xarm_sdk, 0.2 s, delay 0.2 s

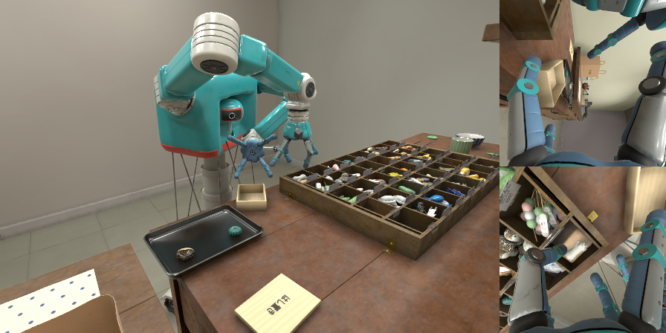R 418 -174 99, -1 0 -100, -89 46 1, 51, tips 0 -39 124, 97 0 108, 0 26 123, -93 0 111. L 287 -209 97, 43 -90 -3, 65 28 71, 126, tips 0 98 105, 78 0 121, 0 -78 121, -100 0 105. Camera 626 -924 373, -41 84 -35, 90 43 -3
right.set_servo_cartesian([417.7, -174.3, 98.6, 179.6, -0.4, -117.4])
right.set_gripper_position(346)
right.move_thumb(0.0, -38.6, 123.7)
right.move_index(96.8, 0.0, 108.1)
right.move_middle(0.0, 26.1, 123.5)
right.move_ring(-93.4, 0.0, 111.1)
left.set_servo_cartesian([287.4, -208.9, 96.9, 92.8, 44.8, 27.4])
left.set_gripper_position(850)
left.move_thumb(0.0, 98.3, 105.3)
left.move_index(77.8, 0.0, 120.6)
left.move_middle(0.0, -77.8, 120.6)
left.move_ring(-99.7, 0.0, 105.2)

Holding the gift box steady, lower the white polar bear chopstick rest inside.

right.set_servo_cartesian([407.7, -131.7, 93.4, 179.7, 0.0, -108.0])
right.set_gripper_position(140)
right.move_thumb(0.0, -17.5, 122.7)
right.move_index(96.2, 0.0, 108.5)
right.move_middle(0.0, 14.3, 122.7)
right.move_ring(-96.2, 0.0, 108.9)
left.move_thumb(0.0, 98.1, 105.5)
left.move_index(77.8, 0.0, 121.1)
left.move_middle(0.0, -77.8, 121.1)
left.move_ring(-99.4, 0.0, 105.4)
